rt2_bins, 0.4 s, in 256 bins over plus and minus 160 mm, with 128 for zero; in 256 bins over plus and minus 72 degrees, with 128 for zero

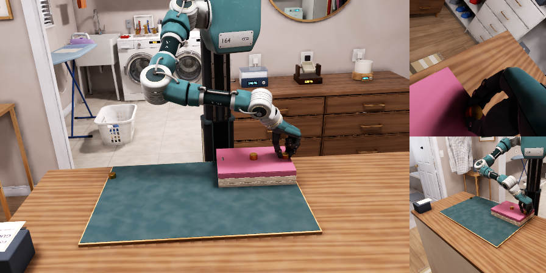R 424 68 960, -1 1 -100, -12 99 1, 15, tips 15 31 124, 23 60 125, 7 62 126, -10 41 58, -21 41 53. Base. Camera 1405 -463 1495, -89 24 -39, 27 96 -4

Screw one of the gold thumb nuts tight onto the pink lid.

0 128 128 128 128 128 96 255 128 128 128 128 128 128 128 128 128 128 129 127 128 128 127 128 128 128
